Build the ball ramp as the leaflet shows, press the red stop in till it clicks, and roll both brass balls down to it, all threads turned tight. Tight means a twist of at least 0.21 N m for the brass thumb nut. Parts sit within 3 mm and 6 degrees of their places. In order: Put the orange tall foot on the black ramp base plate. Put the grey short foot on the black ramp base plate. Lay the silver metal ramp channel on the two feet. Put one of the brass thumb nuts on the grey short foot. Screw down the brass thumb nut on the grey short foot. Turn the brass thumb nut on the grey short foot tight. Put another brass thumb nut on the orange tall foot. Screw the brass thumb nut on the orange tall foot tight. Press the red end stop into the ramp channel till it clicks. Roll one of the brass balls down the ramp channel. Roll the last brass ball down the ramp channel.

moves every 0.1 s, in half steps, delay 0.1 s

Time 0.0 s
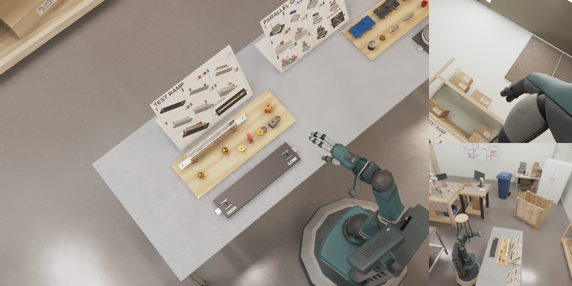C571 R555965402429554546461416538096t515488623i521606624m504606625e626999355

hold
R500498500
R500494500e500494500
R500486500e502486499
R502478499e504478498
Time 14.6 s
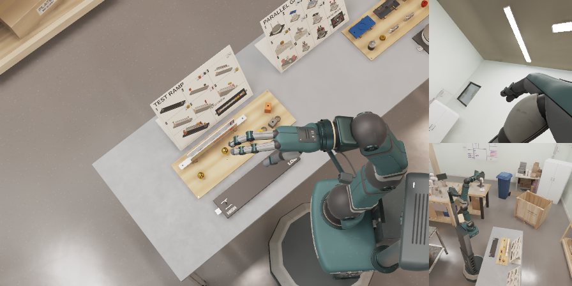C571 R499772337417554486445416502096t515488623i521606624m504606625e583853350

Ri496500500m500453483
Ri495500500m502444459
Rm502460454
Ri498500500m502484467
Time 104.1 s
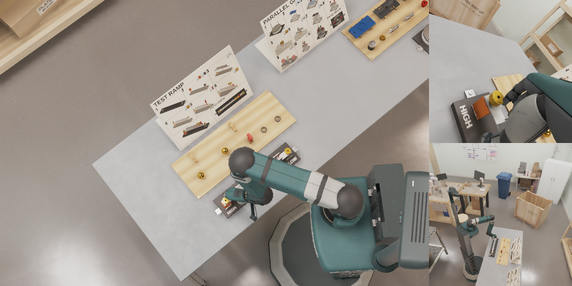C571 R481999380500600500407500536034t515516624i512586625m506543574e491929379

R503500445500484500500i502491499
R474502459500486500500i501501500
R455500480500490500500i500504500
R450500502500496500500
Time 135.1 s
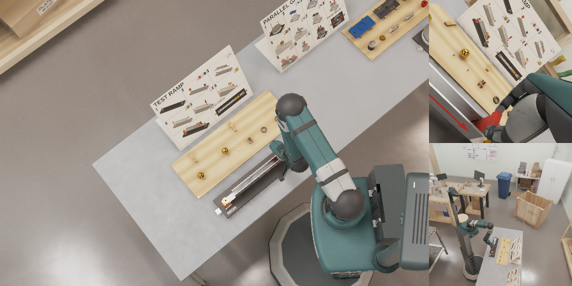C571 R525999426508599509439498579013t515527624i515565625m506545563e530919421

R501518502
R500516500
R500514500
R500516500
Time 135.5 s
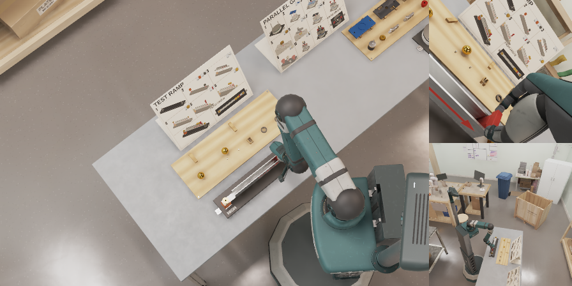C571 R525999426508599509439497579013t515527624i515565625m506545563e530922422

hold
R498514501
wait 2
R498508501
R498502501
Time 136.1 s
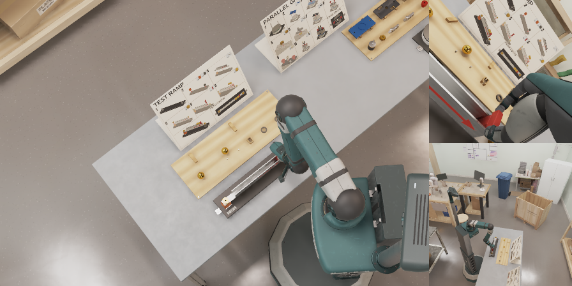C571 R525999426508599509439497579013t515527624i515565625m506545563e530922422

R498500501
R498498501
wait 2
R498498501500500500500t502517495i503484495
Rt500501500i500499500
Rt500498500i500502500
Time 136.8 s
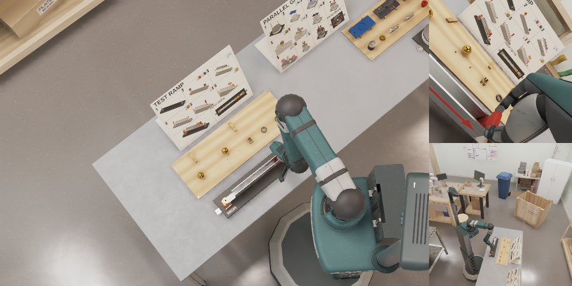C571 R525999426508599509439498579014t515526624i516566625m506545563e530922422

Rt500496500i500504500
Rt500490500i500511500m500499503
Rt501488500i500512500m500500506
R502500499t501492500i500508500m500500506
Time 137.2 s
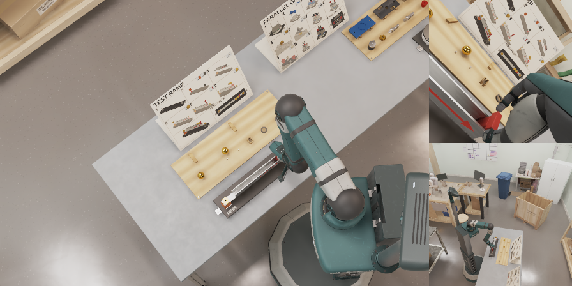C571 R525999426508599509439498579025t515519624i515573625m506544564e530921422

Rt500498500m500500506
Rm500500505
Rm500499504
Rm500500503
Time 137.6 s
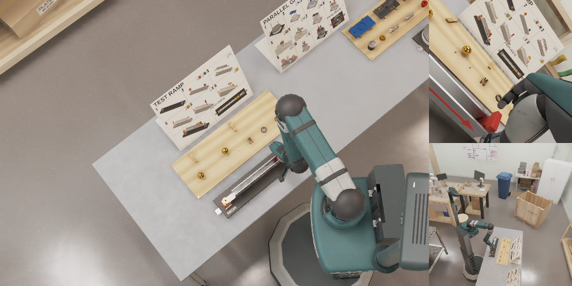C571 R525999426508599509439498579032t515514624i515579625m506544572e530921422

hold
R490488503m500500501
R475472508498498501500
R449470513496494502500
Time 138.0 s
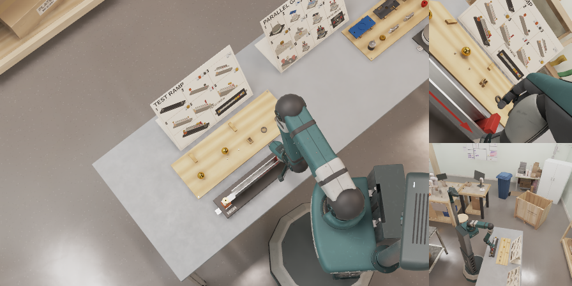C571 R524999426508599509438498579032t515515624i515579625m506544574e530921421

R416484520497488504500
R394500524497486504500
R386506526495486503500
R381508526495488503500
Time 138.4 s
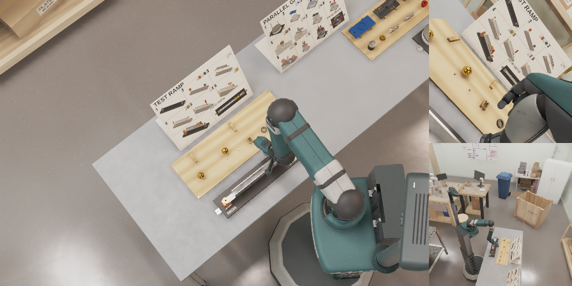C571 R506999431505600507432498573031t515515624i515579625m506544574e523914415

R381506526495488504500
R381508524495490504500
R381510524495492504500
R398526522496494502500
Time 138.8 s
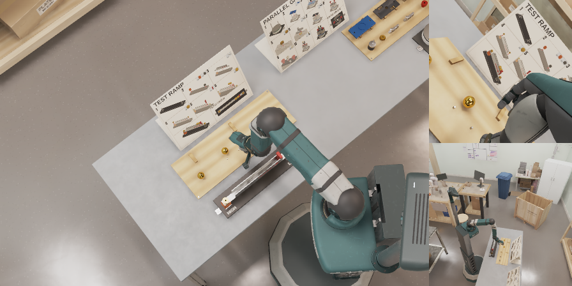C571 R481999436503600503427500568031t515515624i515579625m506544574e514916409

R425550516496496502500
R455564508
R481564502
R496546500
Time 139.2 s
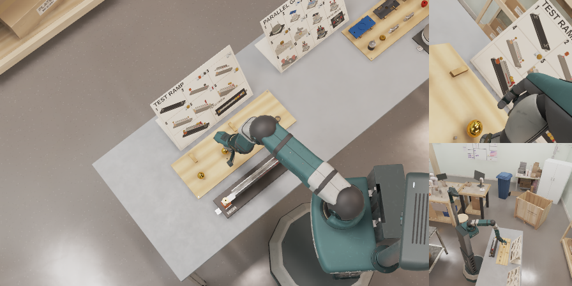C571 R467999439502600501425501566031t515515624i515579625m506544574e509927406

R502522499
hold
hold
hold
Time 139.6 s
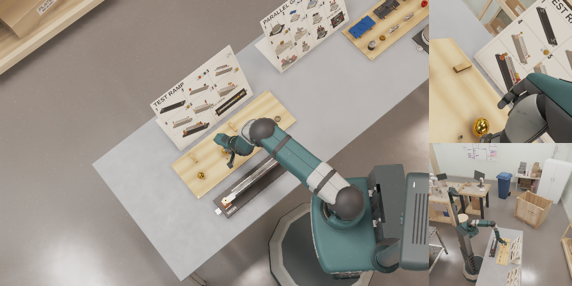C571 R467999439502600501425500566031t515515624i515579625m506544574e508934407

R500518500t500505500i500495500
R500538500
R502546499t500505500
R502540499t500504500i500495500
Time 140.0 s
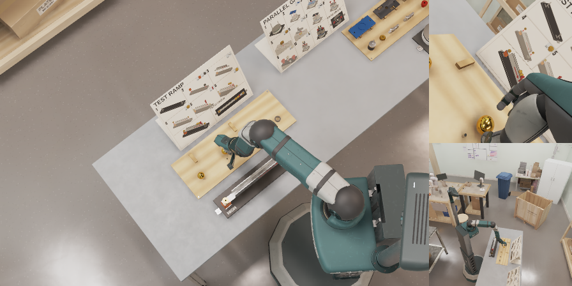C571 R467999439502600501425500566026t515519624i515574625m506543574e508937407

R502530499t500504500
R502522499t500504500i500496500
R500512500t500504500i500495500
Rt500504500
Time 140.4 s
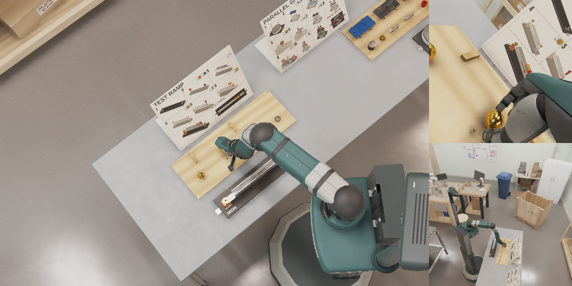C571 R468999439502600501425500566019t515523625i516570625m506543574e508944406

Rt500505500i500495500
Rt500503499i500498499
Rt500507498i500493498m500500498
Rt501512497i502488497m500500497
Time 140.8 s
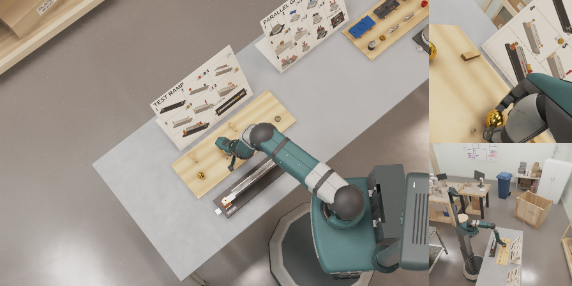C571 R468999439502600501425500566016t515524625i515568625m506543574e508945406

Rt501513497i502487497m500500497
Rt501513497m500500497
R500494500m500500497
R500476500m500500497
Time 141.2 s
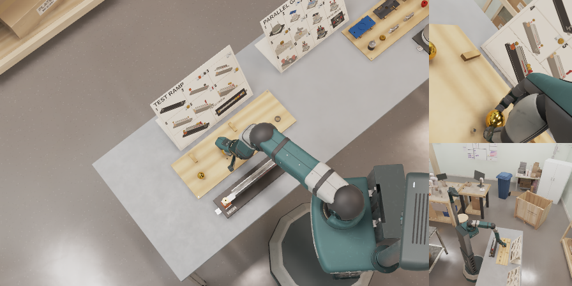C571 R468999439502600501425500566015t515525624i516567625m506544570e508945406

R502452495m500500497
R508436476499500503500
R515430453497502504500m500500497
R524440424494502505500
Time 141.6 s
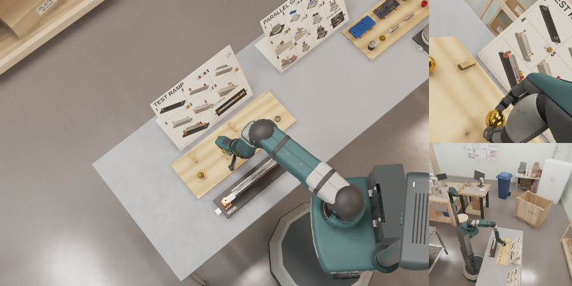C571 R469999436500600501425499566015t515525624i516567625m506544567e508936406

R529452404492502506500m500500497
R531462394490502507500
R531464394490500507500
R531466394490500507500m500501499
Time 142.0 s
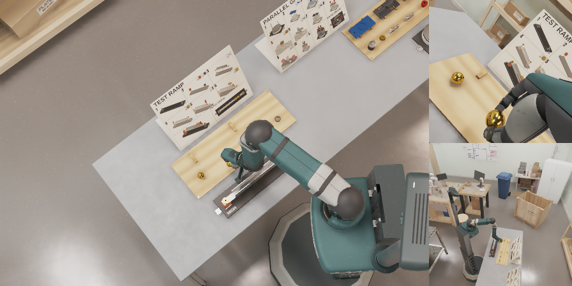C571 R475999417495600496426499567015t515525624i516567625m506544564e505923401

R530468397490498507500
R527476407492496506500
R521488423494496505500
R513508447495498503500
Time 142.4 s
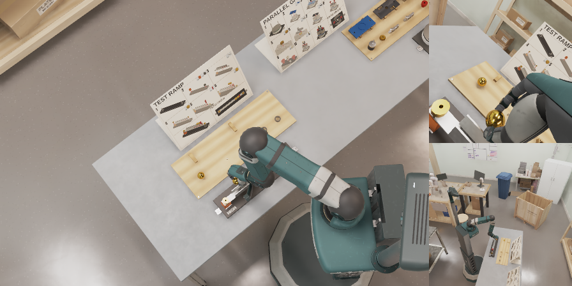C571 R481999397491599490425499566015t515525624i516567625m506545563e500917393

R506522471
R499518489498500501500
hold
hold
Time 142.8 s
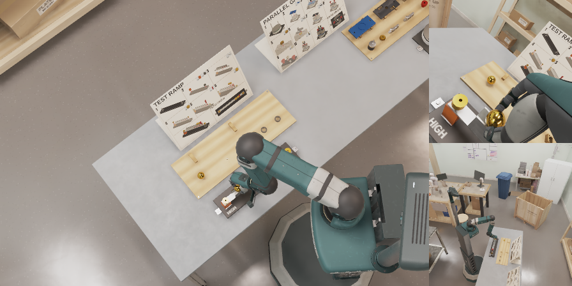C571 R482999391489599488425500566015t515526624i516567625m506545563e498921389

hold
Rt501506499i500494499
Rt501500500i500499500
R501500497t500498500i500502500
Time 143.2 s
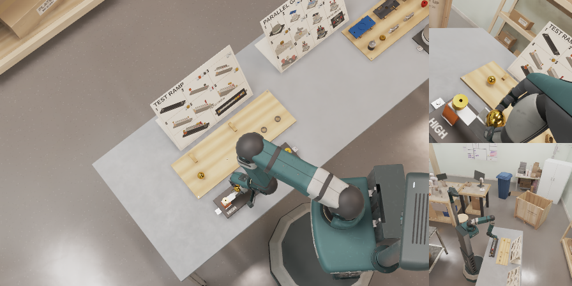C571 R482999391490599488425500566016t515526624i516568626m506545563e498921389

Rt500496500i501504500
R500500500t500490500i500510500m500499503
Ri500510499m500500506
Rt500494500i499506500m500499507
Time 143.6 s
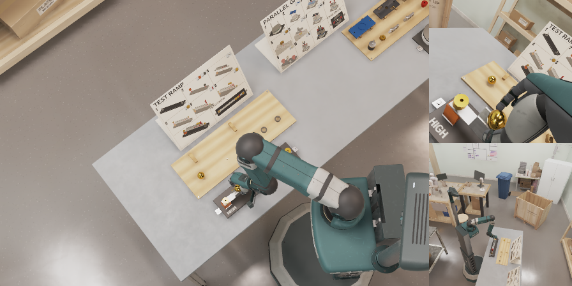C571 R482999391490599488425500566026t515519624i516575626m506544565e497921389

Rm500500506
Rm500500505
hold
Rm500500502
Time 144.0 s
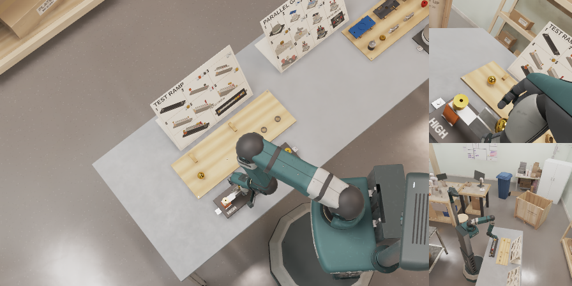C571 R482999391490599488425500566031t515515624i515579626m506544573e498921389

hold
R491490504502498499500
R473474513504494498500
R446478526505490496500
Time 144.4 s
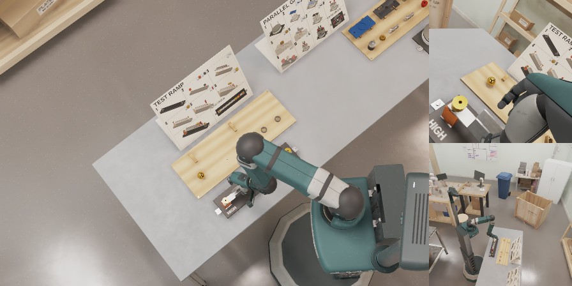C571 R481999392490599489424500565031t515515624i515579626m506544574e498920389

R417504540508486494500
R400528550510482493500
R391536555512480492500
R393536554512480492500
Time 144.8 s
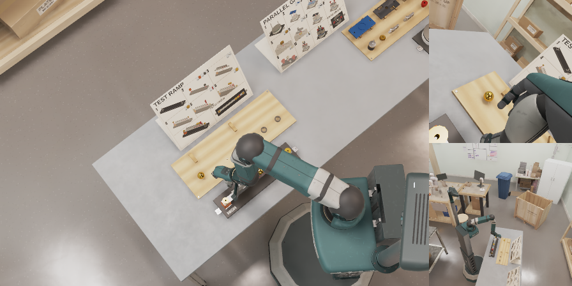C571 R463999401496600494417500556031t515515624i515579626m506544574e497918388

R399534548511482495500
R415538541509484496500
R440542529507490497500
R468536516504494500500
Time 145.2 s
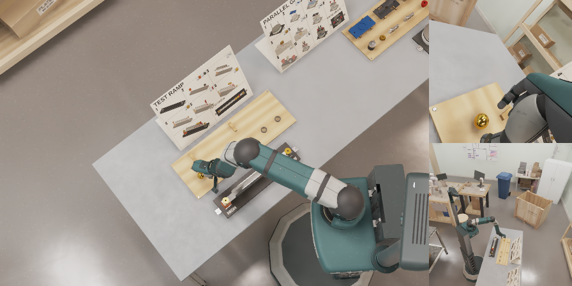C571 R444999410501600500411501545031t515515624i515579626m506544574e495929388

R487518506
hold
hold
R503500501500500500500
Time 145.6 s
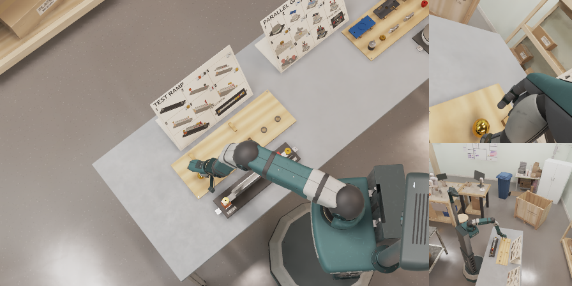C571 R441999412501600502410500544031t515515624i515579626m506544574e495936388

R503510501t500505500i500494500
R503528501
R503542501i500494500
R503544501t500504500i500494500
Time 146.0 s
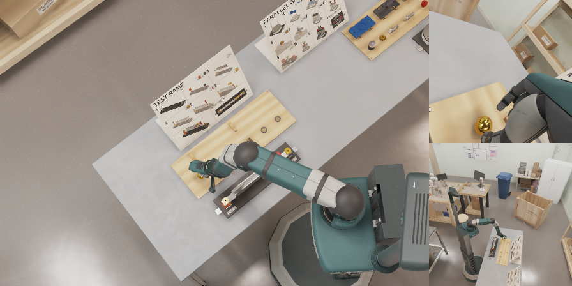C571 R441999412501600502410500544025t515519624i515574626m506544574e495938388

R502536499t500504500i500494500
R500526500i500493500
R500516500t500504500i500493500
R500508500t500499500i500498499
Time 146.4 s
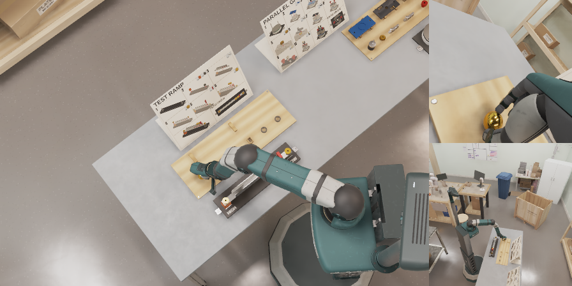C571 R442999412501600502410500544018t515522624i515567626m506544574e495946388

Rt501505499i501495498
Rt501510498i502490497m500500497
Rt501515497i502488497
Rm500500497
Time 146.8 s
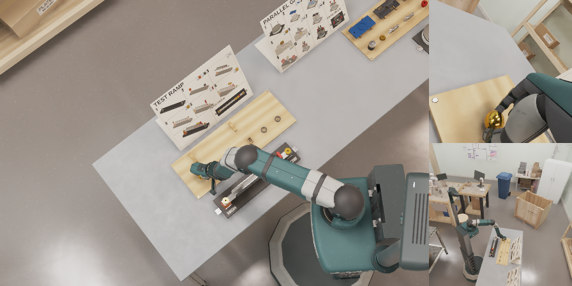C571 R442999412501600502410500544017t515523624i516565625m507544572e495947388

Ri501488497m500500497
Rm500500497
Rm500500497
R500484500m500500497
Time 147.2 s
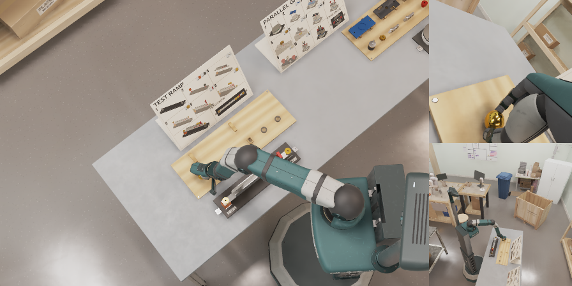C571 R442999412501600502410500544016t515523624i515565625m507544569e495947388

R500458500
R514434493498504501500m500500497
R540418481495508503500
R569422467493512503500
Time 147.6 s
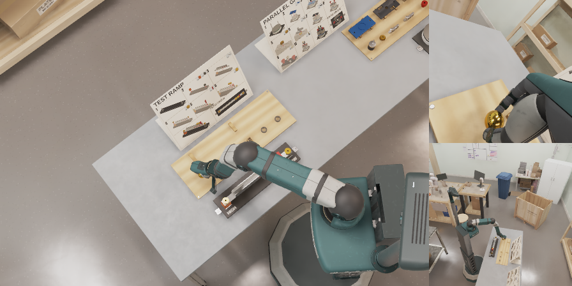C571 R444999411500600501411500545016t515523624i515565625m507544565e495939388

R592440456491516504500m500501498
R607456446487520506500
R613460444488520508500
R607466446488520508500
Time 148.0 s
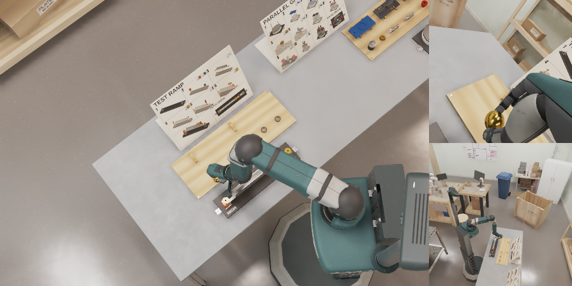C571 R463999401495600494417499556017t515523624i515565625m507545563e497922388

R597474452489518505500
R575492462491514504500
R545514478495508503500
R522524490
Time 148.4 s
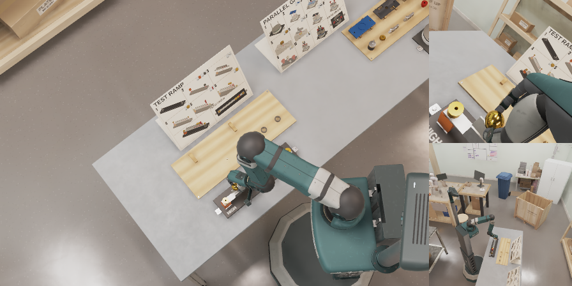C571 R481999392489599489424499565017t515523624i515565625m507545563e498917389

hold
hold
hold
hold
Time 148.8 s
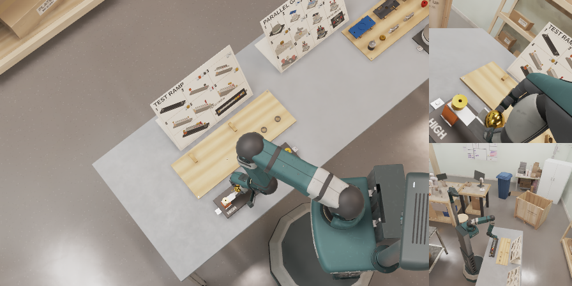C571 R482999392489599488424499566016t515524624i515565626m507545563e498921389

Rt501506499i501493498
Rt500499500i500499500
Rt500498500i500502500
Rt500496500i500504500
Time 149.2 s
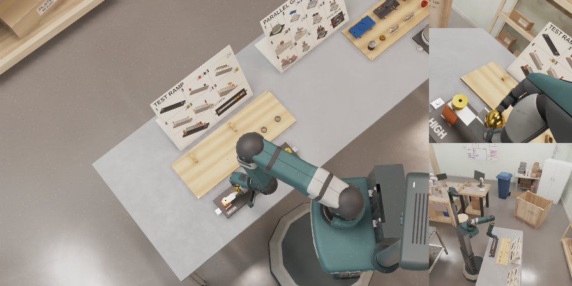C571 R482999391490599488424500565018t515523624i515567626m507545563e498921389

Rt500489500i500512499m500499503
Rt500491500i500515499m500499507
R500500500i500510500m500498507
Ri500503500m500500506
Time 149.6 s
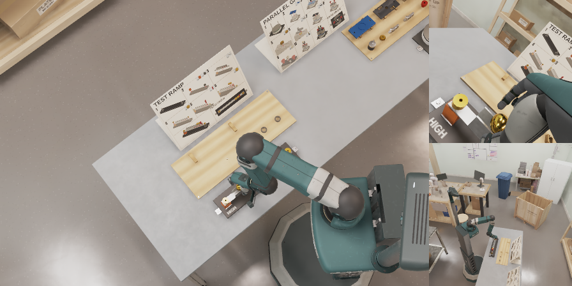C571 R482999391490599488424500565033t515514624i515580625m507544568e498921389

Rm499500505
hold
hold
Rm500500501
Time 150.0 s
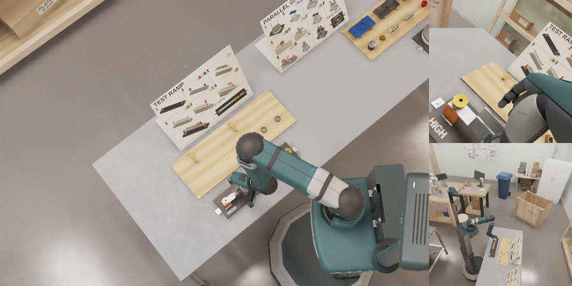C571 R482999391490599488424500565034t515513624i515581625m506543573e498921389

R500484500
R498458501
R496436502
R491422504
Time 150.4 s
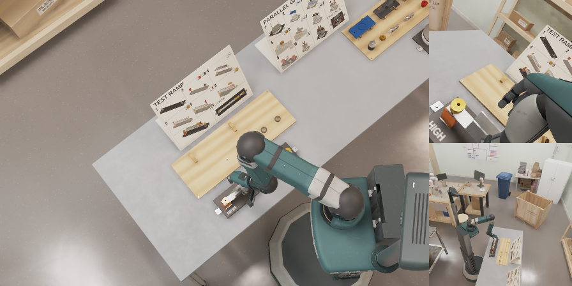C571 R482999392490599488424500565034t515513624i515581625m506543574e498917389

R486426507
R484438508
R487458506
hold
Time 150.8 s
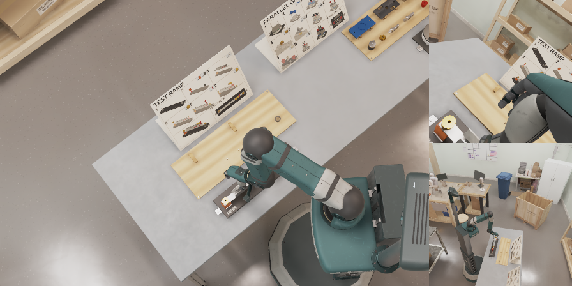C571 R479999393489599488424500565034t515513624i515581625m506543574e503901386

R498496501
hold
hold
hold
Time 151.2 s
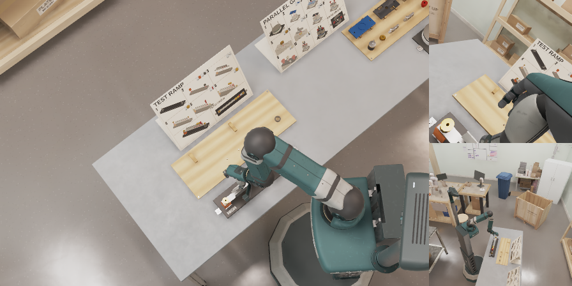C571 R479999393490599488424500565034t515513624i515581625m506543574e504899385

hold
hold
hold
hold
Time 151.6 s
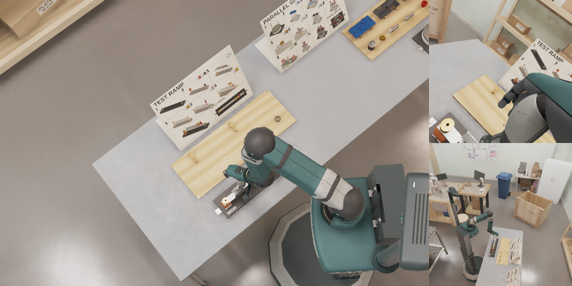C571 R479999393490599488424500565034t515513624i515581625m506543574e504899385

done
